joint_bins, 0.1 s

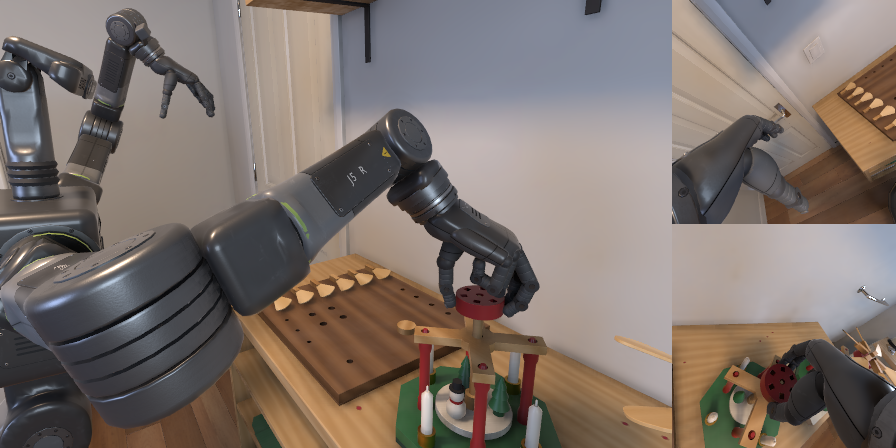R joints 139 73 -118 98 70 -86 70, 495 -487 202, 8 5 -100, 68 -74 2, 53, tips 15 11 124, 24 80 126, 6 79 126, -9 42 56, -22 42 51. L joints 152 57 -81 95 105 -115 42, 330 304 452, 0 0 -100, -100 0 0, 96, tips 15 12 123, 21 -106 124, 4 -106 125, -13 -107 122, -28 -104 102. Torso joints 249. Base. Camera 113 -785 437, 49 83 -27, 86 -52 -4

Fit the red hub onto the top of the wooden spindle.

128 128 128 128 128 128 128 149 128 127 128 128 129 128 128 128 128 128 128 128 128 128 128 128 128 128 128 128 128 128 255 128 128 128 128 128 128 128 128 128 128 128 128 128 128 128 128 128 128 128
